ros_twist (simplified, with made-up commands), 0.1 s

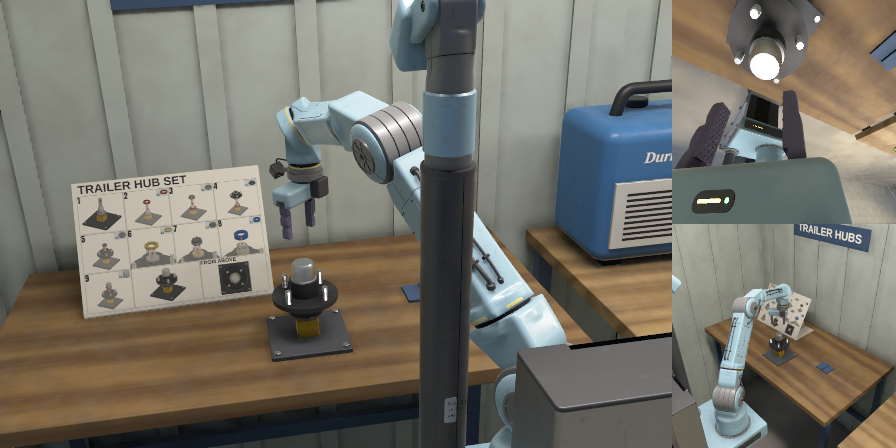R 604 252 248, 0 -1 -100, 70 -71 0, 59. Base. Camera -688 385 791, 91 -13 -39, -16 -99 -4

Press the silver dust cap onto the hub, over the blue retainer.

finished: true
